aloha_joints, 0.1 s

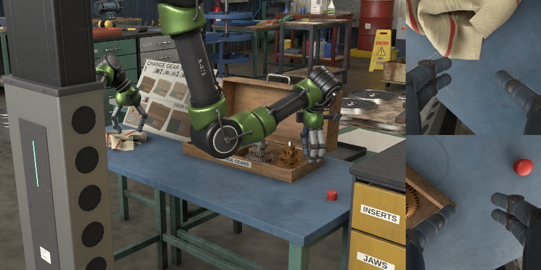R joints 18 9 103 37 -96 117, 525 -297 101, -1 -1 -100, -59 -81 1, 44, tips 0 -31 145, 12 30 146, -12 30 147. L joints 38 -6 117 38 -98 113, 394 383 82, -1 1 -100, 78 -63 -2, 54, tips 0 36 145, 12 -35 147, -12 -35 147. Torso joints 637. Base. Camera -733 -1085 600, 69 67 -29, 69 -72 -1
[0.666, -0.109, 2.041, 0.669, -1.714, 1.968, 0.43, 0.000, 0.036, 0.145, 0.012, -0.035, 0.147, -0.012, -0.035, 0.147, 0.314, 0.149, 1.805, 0.651, -1.680, 2.050, 0.35, 0.000, -0.031, 0.145, 0.012, 0.030, 0.146, -0.012, 0.030, 0.147, 0.637, 0.000, 0.000, 0.000]

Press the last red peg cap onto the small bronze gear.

[0.665, -0.109, 2.040, 0.668, -1.713, 1.968, 0.44, 0.000, 0.038, 0.145, 0.012, -0.035, 0.147, -0.012, -0.036, 0.147, 0.494, 0.145, 1.765, 0.670, -1.714, 1.931, 0.35, 0.000, -0.031, 0.145, 0.012, 0.030, 0.147, -0.012, 0.030, 0.147, 0.637, 0.000, 0.000, 0.000]
